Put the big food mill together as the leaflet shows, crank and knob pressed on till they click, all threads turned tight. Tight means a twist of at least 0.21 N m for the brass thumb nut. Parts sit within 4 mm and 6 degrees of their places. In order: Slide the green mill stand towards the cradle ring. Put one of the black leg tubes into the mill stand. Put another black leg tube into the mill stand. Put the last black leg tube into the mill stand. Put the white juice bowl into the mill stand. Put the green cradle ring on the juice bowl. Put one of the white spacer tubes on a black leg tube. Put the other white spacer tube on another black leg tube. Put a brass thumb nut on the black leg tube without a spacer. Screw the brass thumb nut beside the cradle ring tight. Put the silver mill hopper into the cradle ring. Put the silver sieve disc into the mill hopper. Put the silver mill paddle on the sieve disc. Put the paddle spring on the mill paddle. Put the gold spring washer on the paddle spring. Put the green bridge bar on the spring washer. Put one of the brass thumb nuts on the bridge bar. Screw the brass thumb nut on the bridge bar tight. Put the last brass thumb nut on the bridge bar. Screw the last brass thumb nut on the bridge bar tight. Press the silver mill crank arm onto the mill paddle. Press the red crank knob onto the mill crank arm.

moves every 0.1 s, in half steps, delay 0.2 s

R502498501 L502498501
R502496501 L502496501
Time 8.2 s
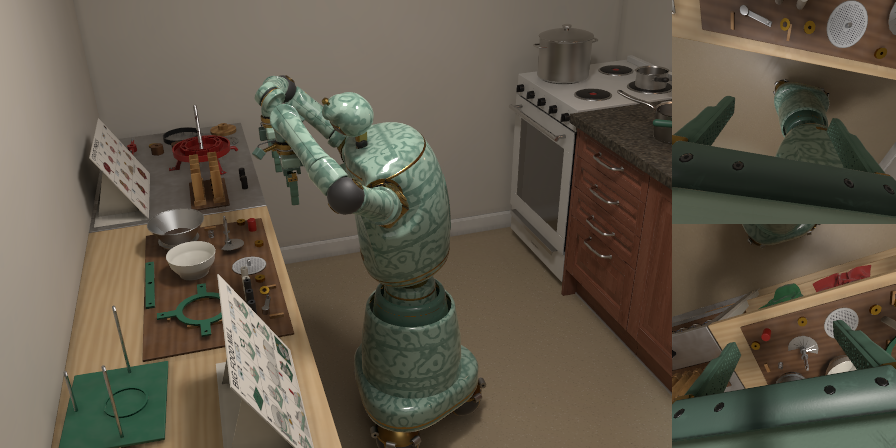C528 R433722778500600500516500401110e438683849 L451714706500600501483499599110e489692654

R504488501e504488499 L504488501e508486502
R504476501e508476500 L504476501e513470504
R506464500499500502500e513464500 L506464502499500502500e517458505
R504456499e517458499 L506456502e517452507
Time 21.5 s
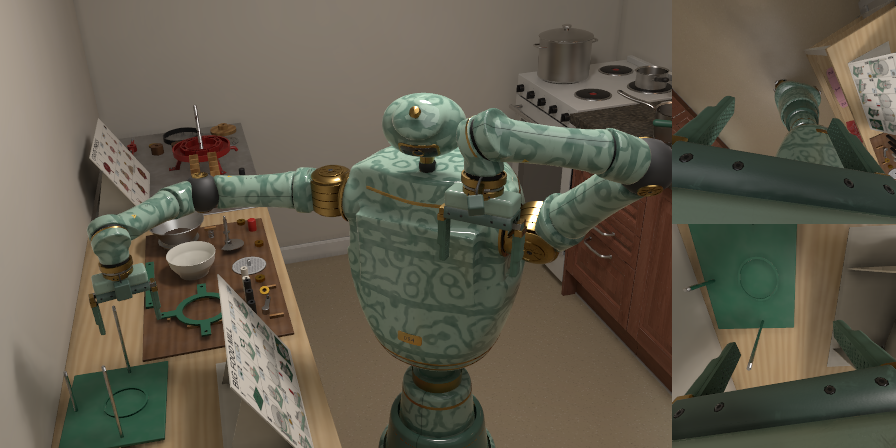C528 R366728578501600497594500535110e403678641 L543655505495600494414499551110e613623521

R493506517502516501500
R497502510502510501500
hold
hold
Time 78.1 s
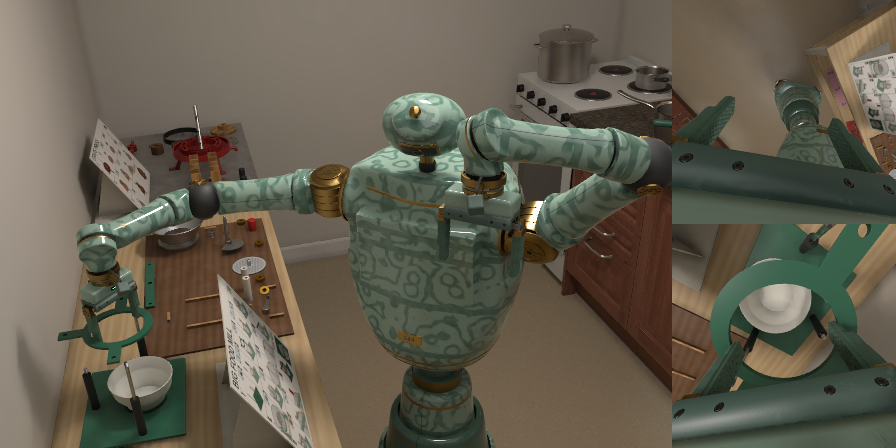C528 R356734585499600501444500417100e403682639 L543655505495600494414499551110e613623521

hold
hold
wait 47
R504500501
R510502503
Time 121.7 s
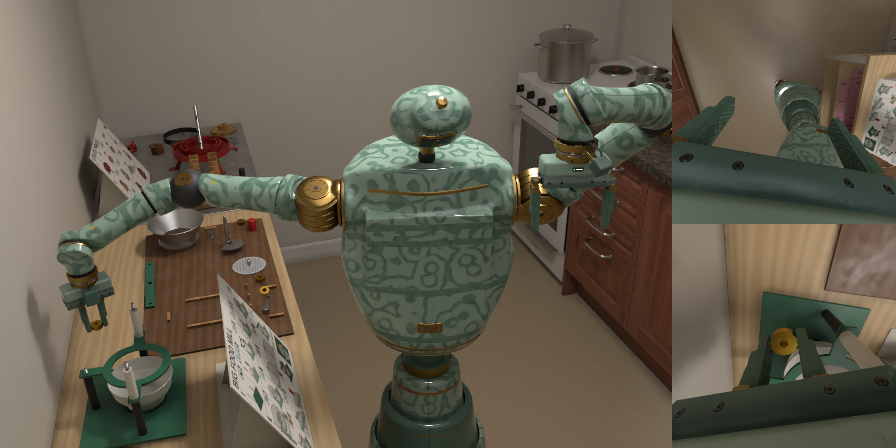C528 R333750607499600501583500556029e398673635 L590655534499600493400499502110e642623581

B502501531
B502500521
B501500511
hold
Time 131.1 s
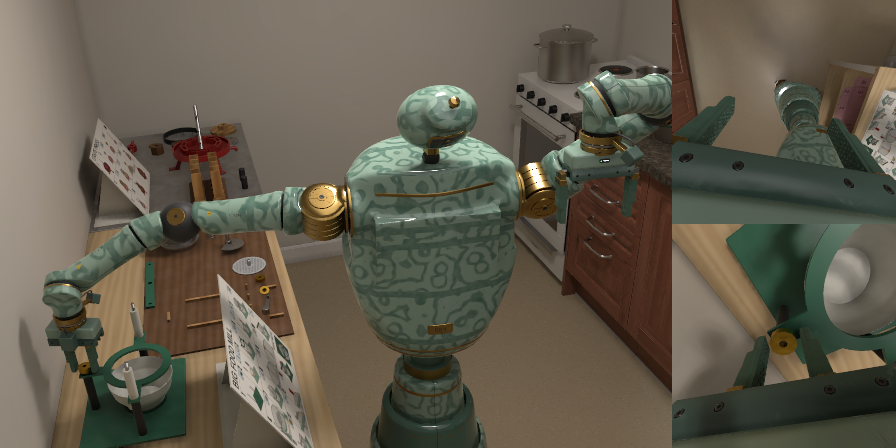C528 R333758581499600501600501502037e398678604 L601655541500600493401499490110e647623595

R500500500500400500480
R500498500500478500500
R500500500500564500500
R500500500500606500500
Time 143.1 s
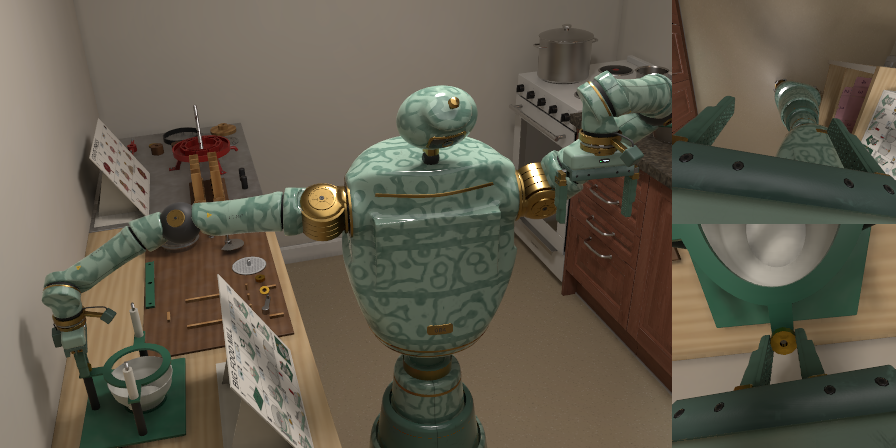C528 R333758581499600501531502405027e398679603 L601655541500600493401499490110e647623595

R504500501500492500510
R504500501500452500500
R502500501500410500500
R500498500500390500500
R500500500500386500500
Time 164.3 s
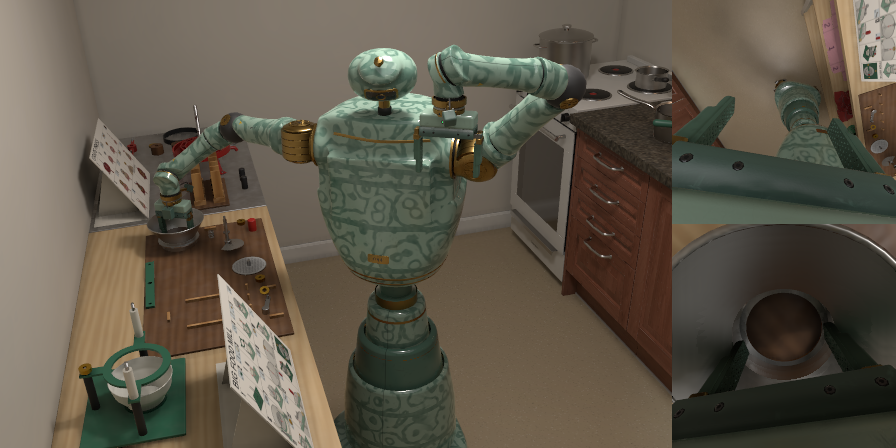C528 R347780777499600501596501473089e407685769 L543655598496600494406499535110e609622627

R508462412500422500500
R510460397500408500500
R511458388501402498500e491468489
R511458388501402498500
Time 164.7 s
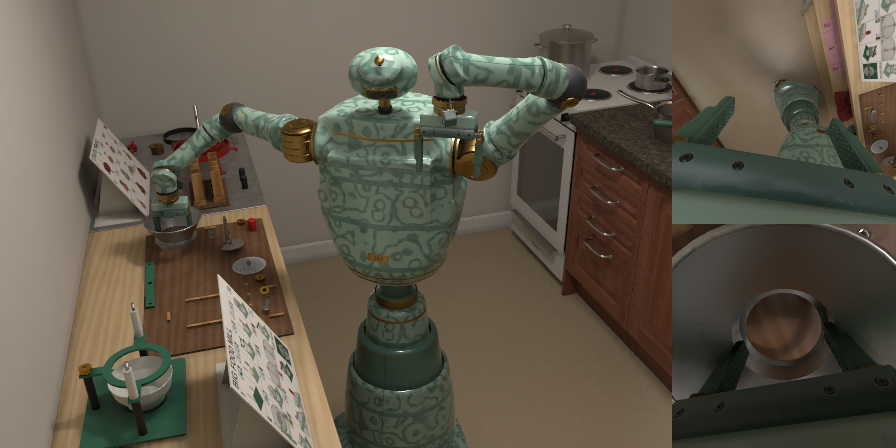C528 R347774767499600502600501505089e408677770 L543655598496600494406499535110e609622627

R511456388498402499500
R511454388498402499500
R511454388500402500500e478486475
R511454388500402500500e474494469
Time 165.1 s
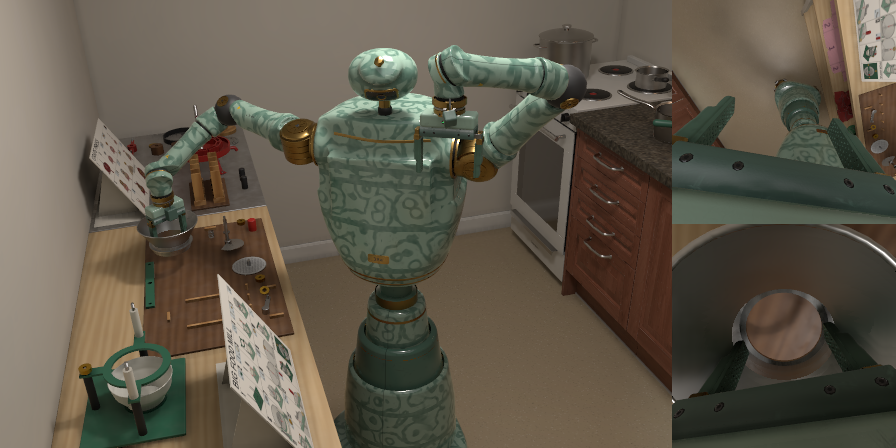C528 R350764740499600501565500576089e405670767 L543655598497600494406499535110e609622627

R511454388500402500500e472496467
R511454388500402500500e470498462
R510454390498402499500e467506457
R510454390501402498500e466510452
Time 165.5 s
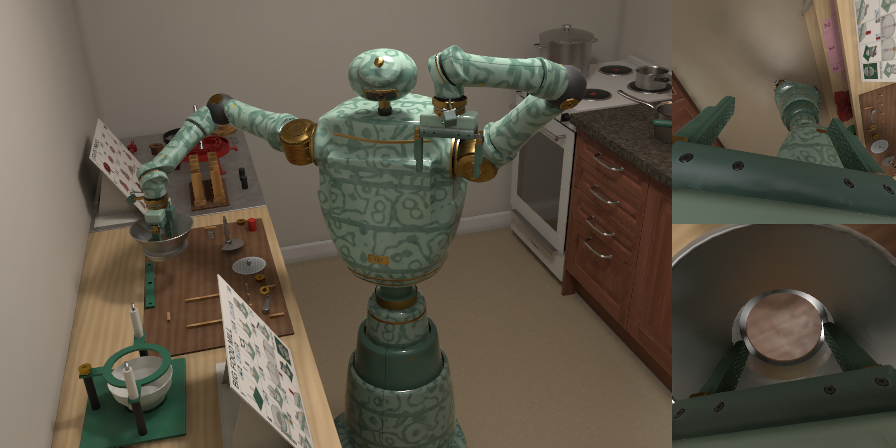C528 R351755716499600501498499600089e399668761 L543655598497600494406499535110e609622627

R508454390500402500500e464516445
R511456388500402500500e464522439
R511456388500400500500e464532433
R511458388500400500500
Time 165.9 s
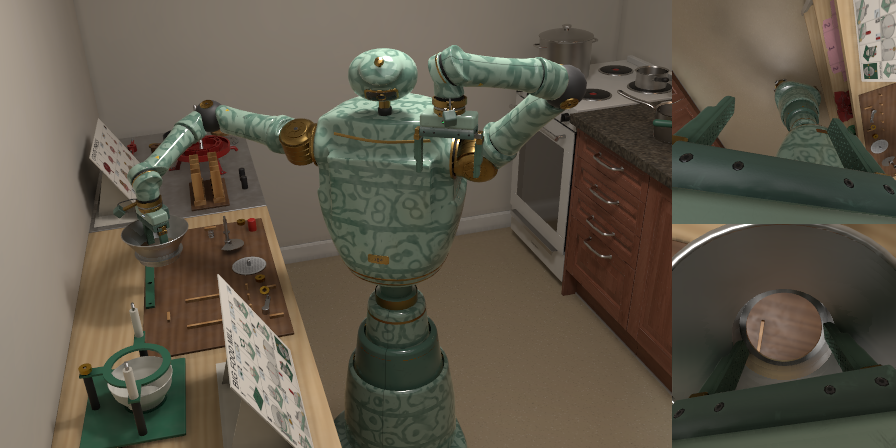C528 R353745692499600501432498573089e392670750 L543655598496600494406499535110e609622627

R508458390498402499500
R510464390500402500500
R511464388500400500500
R513466389500400500500
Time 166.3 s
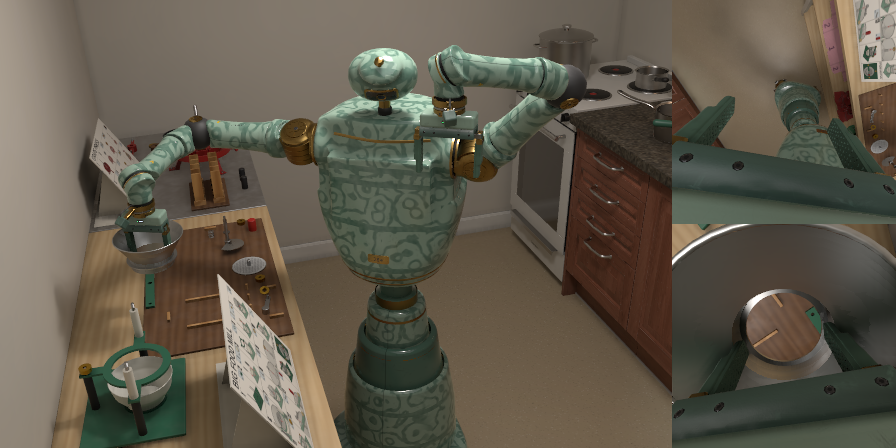C528 R355737669499600501400499509089e385677735 L543655598496600494406499535110e609622627

R513470389500400500500
R510474392500404500500
R510478405500414500500
R509482421498428501500
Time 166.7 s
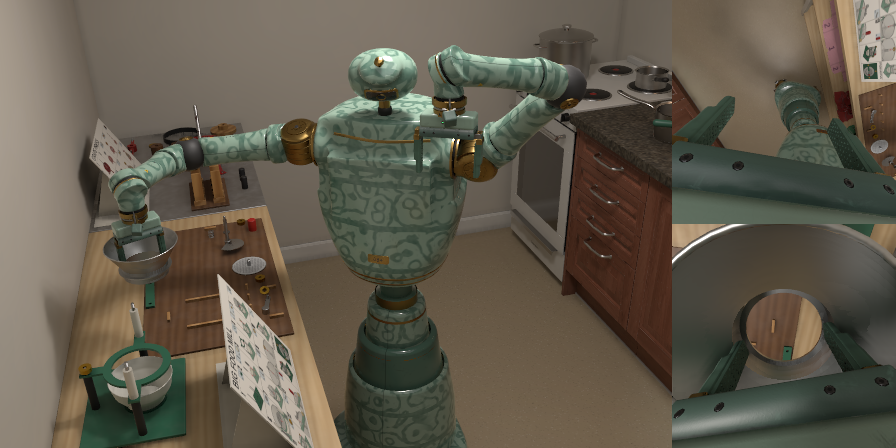C528 R357730645499600501420500440089e382683712 L543655598496600494406499535110e609622627

R505488447498450501500
R503492470499470502500
R500494487500486500500
hold
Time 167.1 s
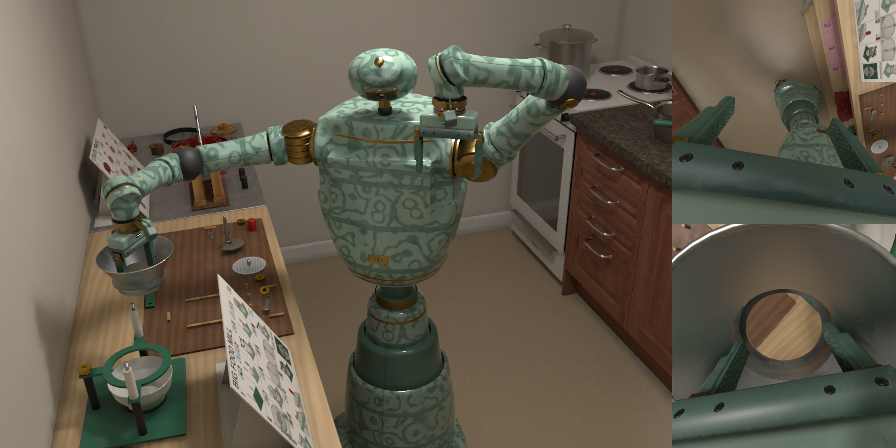C528 R359727628499600501461500408089e383682695 L543655598496600494406499535110e609622627

hold
hold
hold
R502498501
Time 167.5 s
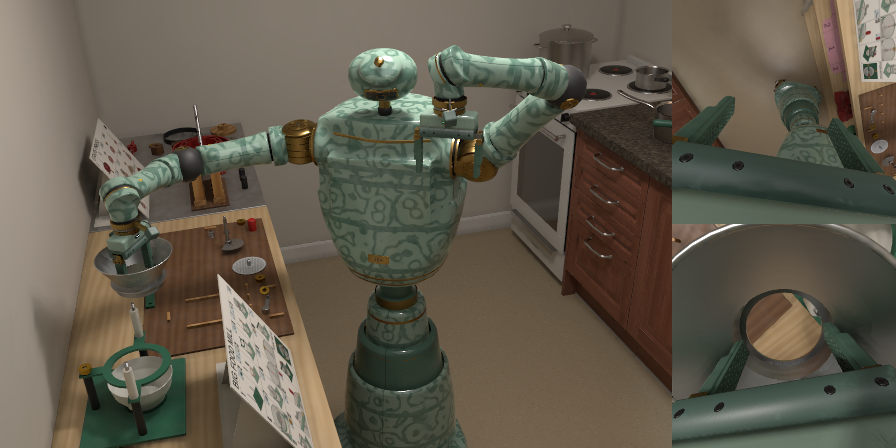C528 R359727626499600501467500406089e384681693 L543655598496600494406499535110e609622627

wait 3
B501501500
B503502500
B504503500
B505503500
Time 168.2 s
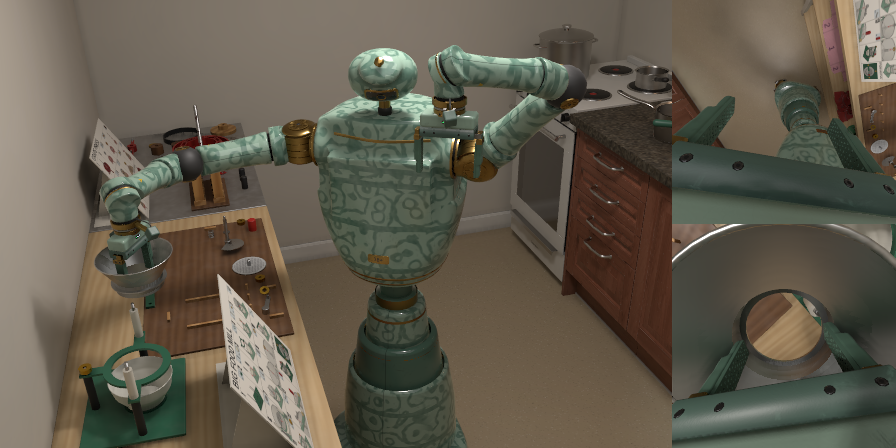C528 R359727626499600501467500406089e384681693 L543655598496600494406499535110e609622627

B506504500
B507505500
B508505500
B509505500
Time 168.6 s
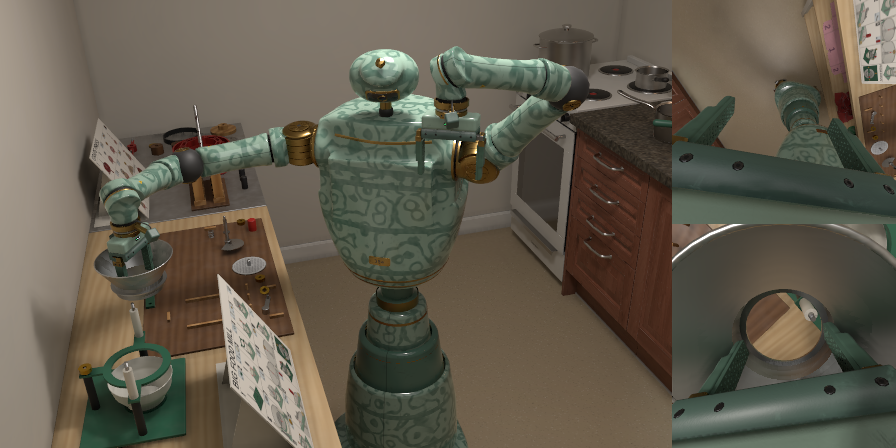C528 R360727623499600501467500406089e384681691 L544655595496600494406499535110e610622624

B509506500
B509506500
B508506500
B508505500
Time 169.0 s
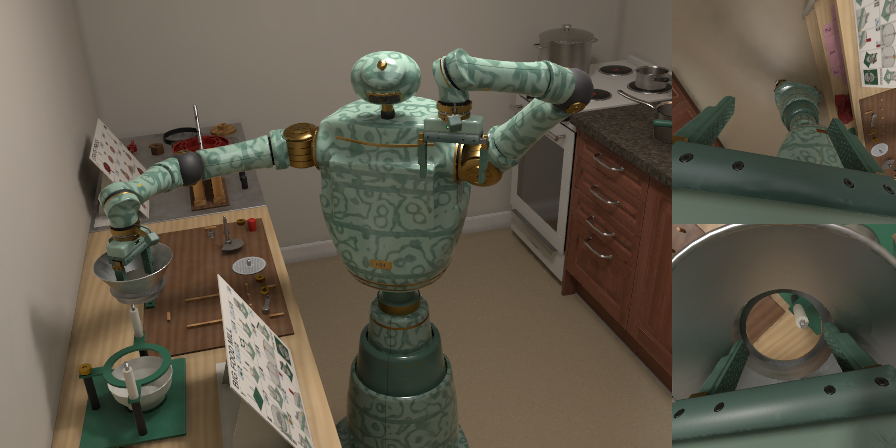C528 R360727619499600501467500406089e385681686 L545655590496600494406499535110e610622620

B508505500
B507504501
B506504500
B505503500
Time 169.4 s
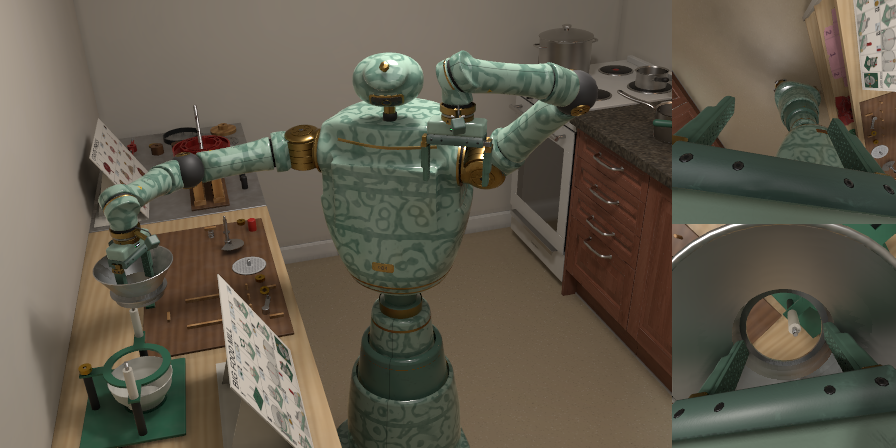C528 R361727615499600501467500406089e386681682 L546655587496600494406499535110e611622616

B503502500
B502501500
hold
B501501500
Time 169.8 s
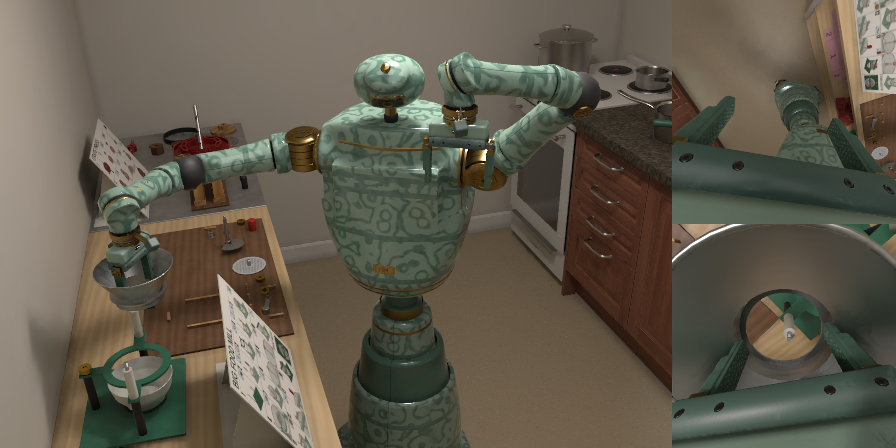C528 R362727612499600501467501406089e387681680 L546655584496600494406499535110e612622614

B502502500
B503503500
B505503500
B506504501
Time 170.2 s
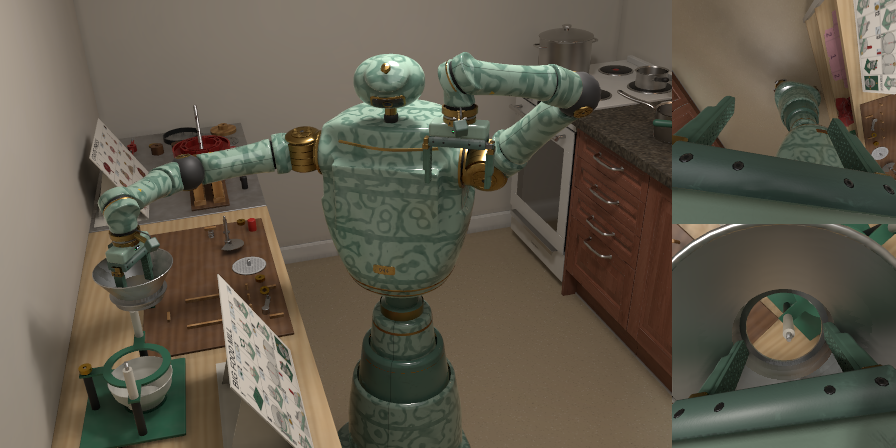C528 R362727612499600501467500406089e387681679 L547655584496600494406499535110e612622613

B507504500
B508505500
B508505500
B508506500
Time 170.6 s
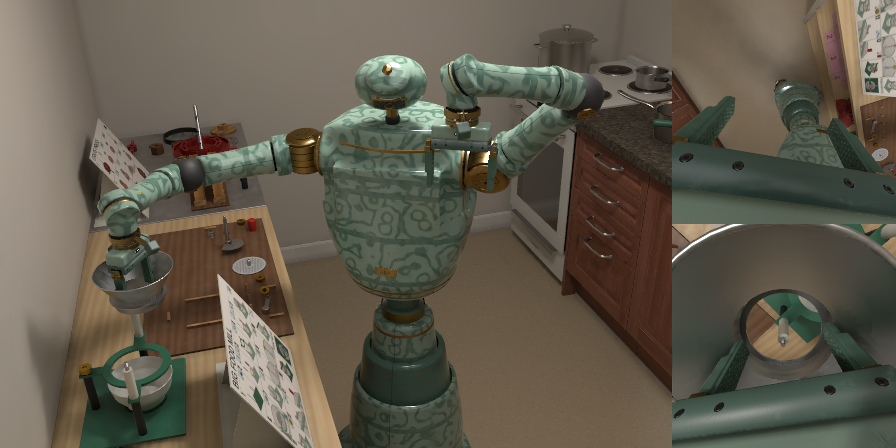C528 R363727609499600501467500406089e387681676 L547655581496600494406499535110e613622610

B509506500
B509506500
B508505500
B507505500
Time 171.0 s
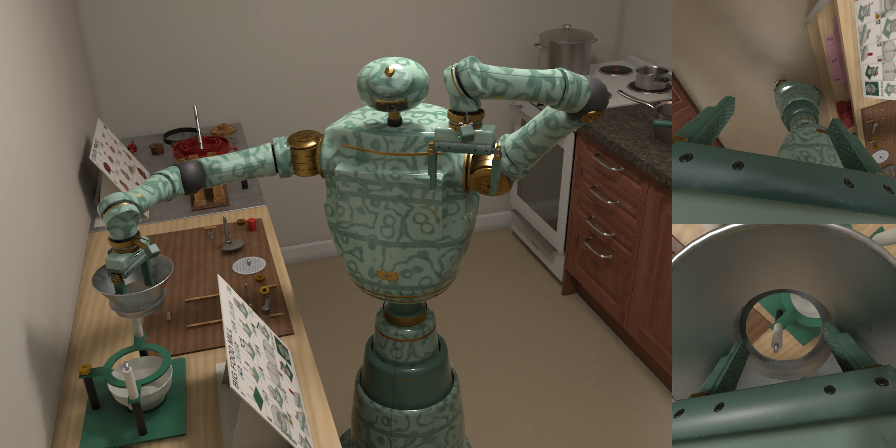C528 R364727604499600501467500406089e388681672 L548655576496600494406499535110e614622606

B507504500
B506504500
B505503500
B503502500
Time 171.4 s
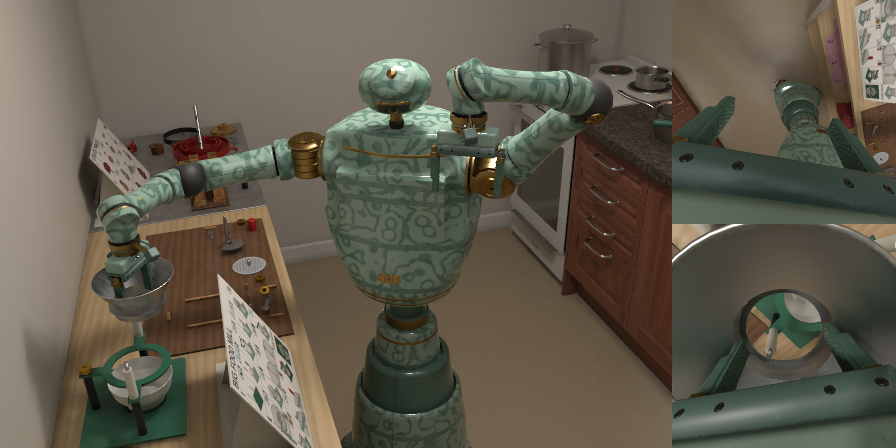C528 R365727601499600501467500406089e389681668 L549655573496600494406499535110e614622602

hold
B501501500
hold
B502502500
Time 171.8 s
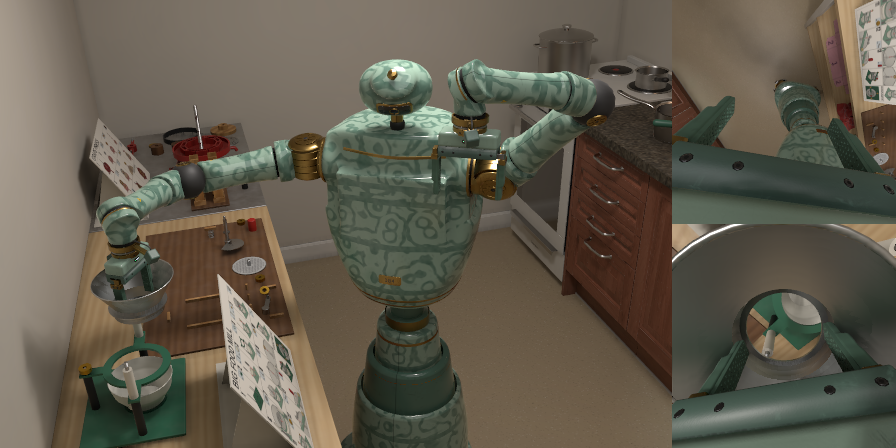C528 R365727599499600501467500406089e389681667 L549655571496600494406499535110e615622600

B504503501
B506503501
B507504500
B507505500
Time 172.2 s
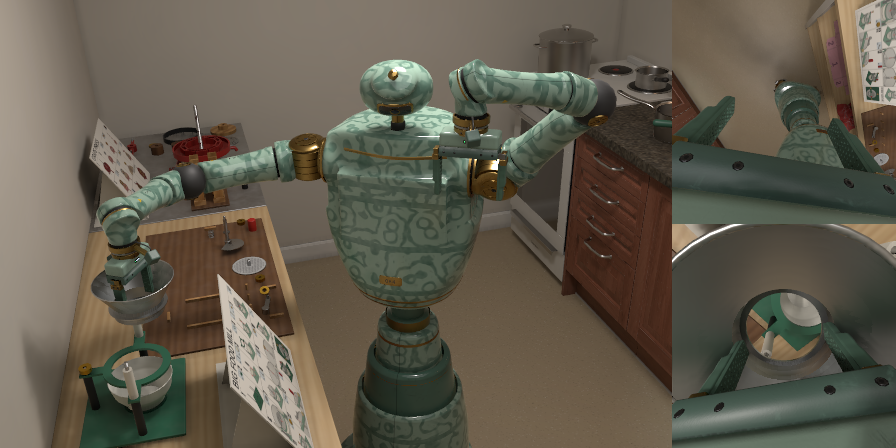C528 R365727598499600501467500405089e390681665 L550655570496600494406499534110e615622599

B508505500
B508505500
B508506500
B509506500
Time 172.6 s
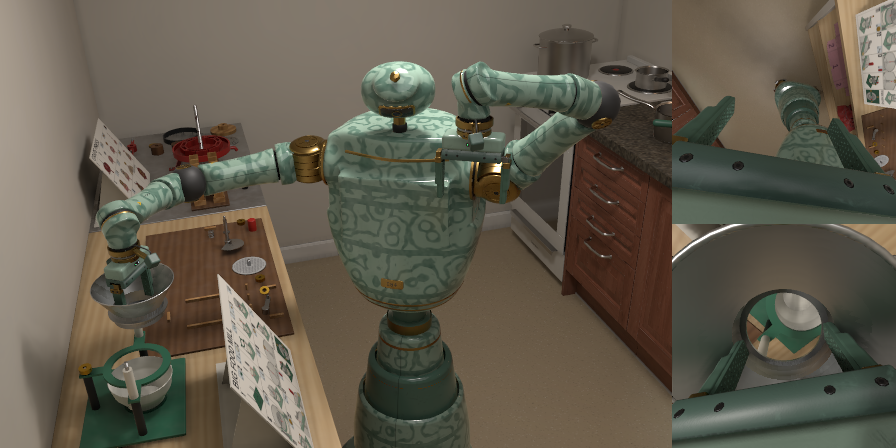C528 R366727594499600501467500405089e391681662 L551655566496600494406499534110e616622596

B509505500
B508505500
B507505500
B506505500
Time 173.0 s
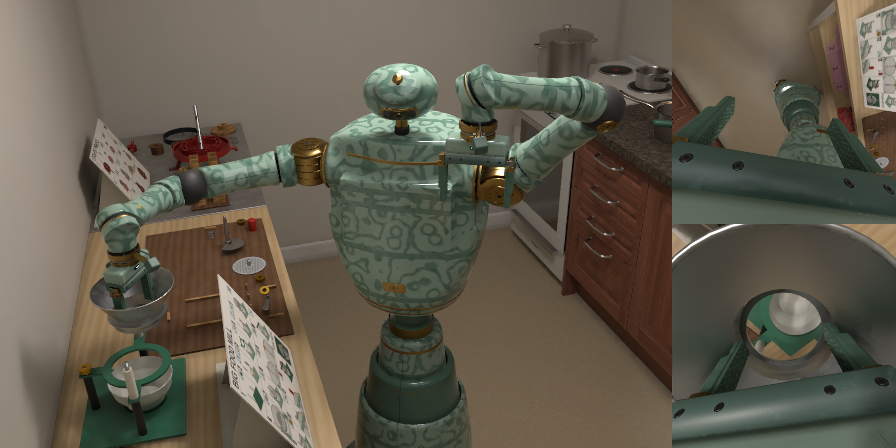C528 R367727590499600501467500405089e391681657 L552655562496600494406499534110e617622592

B506504500
B505503500
hold
hold
